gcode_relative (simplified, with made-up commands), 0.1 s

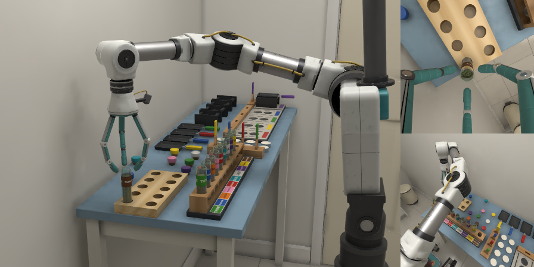R 634 112 980, 0 0 -100, -49 87 0, 46, tips 0 -29 200, 26 14 200, -26 15 200. Base. Camera 96 1334 1467, 25 -92 -29, -97 -26 0

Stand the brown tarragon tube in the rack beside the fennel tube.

G91 G1 X0.0 Y-0.2 Z-2.9 A0.0 B0.0 C0.0 S26.5
M100 (middle) 1.1 -0.2 -0.1
